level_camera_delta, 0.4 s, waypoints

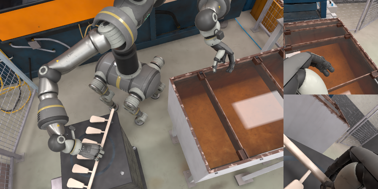R -276 891 212, 16 99 -1, 98 -16 -13, 8, tips 12 26 105, 16 47 106, 4 47 105, -11 45 102, -23 42 92. L 255 641 456, -11 73 -67, -92 -33 -21, 53, tips 12 -7 105, 20 -72 105, 5 -72 105, -8 -34 55, -18 -33 50. Camera 1266, -8 87 49, 100 9 0

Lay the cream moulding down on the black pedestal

R502523500501500512492t501532485i500481492m500494497r501496498l499501500 L500500500500500500499t500499500i500500500m500501500r500500500l500500499
